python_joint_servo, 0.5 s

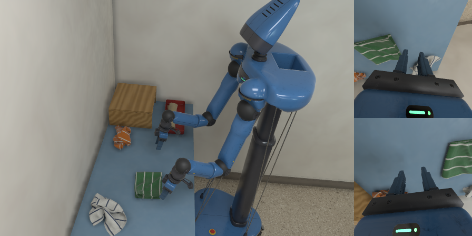R joints -31 19 97 -4 -104 22, 515 30 949, 20 5 -98, -14 99 2, 43. L joints 37 9 116 12 -108 -51, 458 441 984, 34 0 -94, 32 94 12, 28. Torso joints 728. Base. Camera 471 1508 2245, -3 -81 -59, -100 -3 9
right.servo_j([-0.542, 0.332, 1.693, -0.065, -1.822, 0.377])
right.gripper.move(0.043)
left.servo_j([0.640, 0.164, 2.021, 0.214, -1.892, -0.886])
left.gripper.move(0.028)
torso.move(0.728)
base.move(0.000, 0.000, 0.000)

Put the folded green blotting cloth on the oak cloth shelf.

right.servo_j([-0.627, 0.477, 1.412, -0.046, -1.708, 0.487])
right.gripper.move(0.046)
left.servo_j([0.640, 0.162, 2.023, 0.215, -1.891, -0.888])
base.move(0.000, 0.000, 0.001)
